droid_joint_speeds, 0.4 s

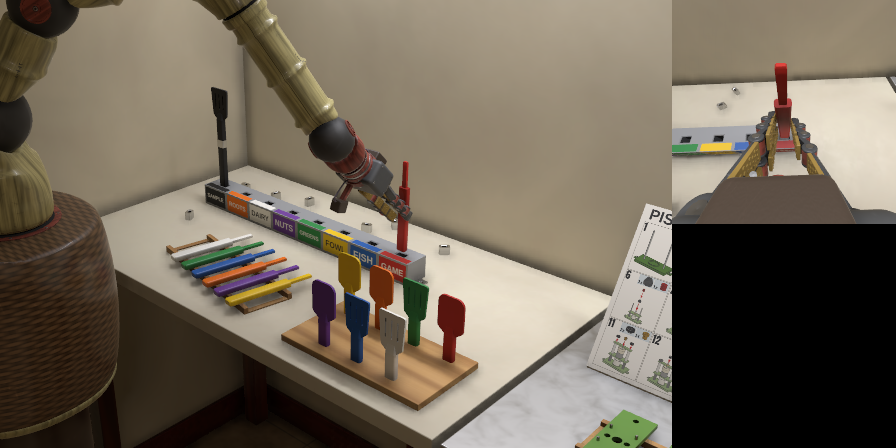R joints 43 29 30 88 -84 -28 50, 649 -406 156, 70 -1 -72, -1 -100 0, 21. Torso joints 278. Base. Camera -670 -1440 889, 67 61 -42, 67 -74 0

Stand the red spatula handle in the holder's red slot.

[-0.01, 0.06, 0.09, -0.08, 0.14, -0.01, -0.16, 1.00, 0.000, 0.000, 0.000, 0.000]
